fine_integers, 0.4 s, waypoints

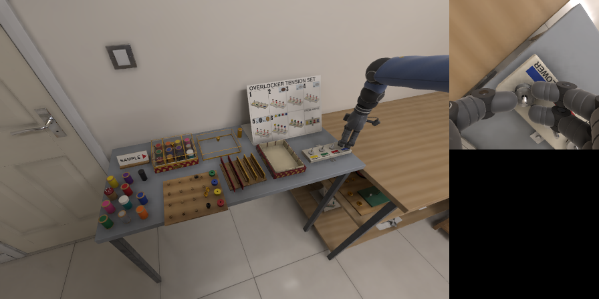R 873 -536 43, 1 0 -100, -92 39 -1, 13, tips 0 -19 159, 15 17 160, -15 16 160. Base. Head 4 43. Camera 140 -2 654, 72 6 -69, 7 -100 -1
87273,-53634,4256,-17253,26167,-24,1331,0,-1929,15906,1517,1693,15992,-1517,1612,15961,0,0,0,734,7551

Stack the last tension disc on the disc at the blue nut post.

87281,-53631,3244,-17441,26026,-39,0,0,-1720,15750,1517,1502,15895,-1517,1329,15801,2,0,2,723,7545
